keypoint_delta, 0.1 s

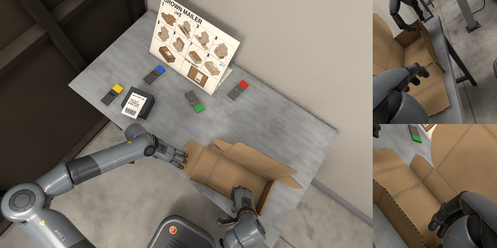R 201 919 -16, -3 99 -11, 23 12 97, 31, tips 17 23 124, 26 71 125, 6 71 125, -15 70 121. L -80 947 156, -5 100 2, -94 -6 33, 96, tips 17 37 106, 32 -130 106, 6 -131 107, -20 -130 104. Base. Camera 1827, 1 95 31, 100 -1 0

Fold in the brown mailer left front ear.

R500513501502502510498500491t500505500i500495500m500495500r500496500 L494513488502501504499501496t500501499i500500501m500500500r500499499
